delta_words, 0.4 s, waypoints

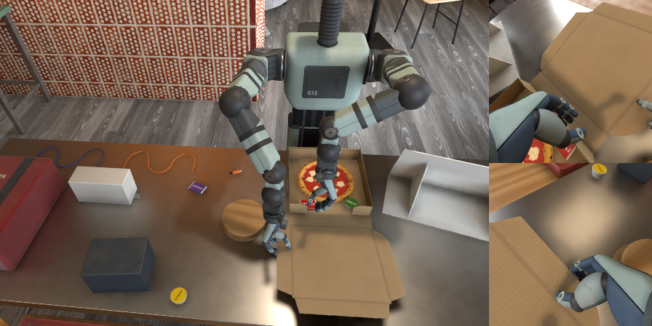R 87 991 604, 62 74 -27, -78 62 -9, 21, tips 13 23 104, 19 56 106, 6 56 105, -8 34 56. L 191 923 720, -61 78 -13, -79 -57 22, 20, tips 13 -23 104, 18 -56 105, 3 -55 105, -11 -56 102. Base. Camera 1016, -3 71 71, 100 4 0

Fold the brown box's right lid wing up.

R up 1 away 1 close 1t500500500i500498499m500500500r500501500 L right 31 down 24 near 91 tipaway 1 cw 1 tipleft 6t500501500i500499500m500500500r500500500 B500500500
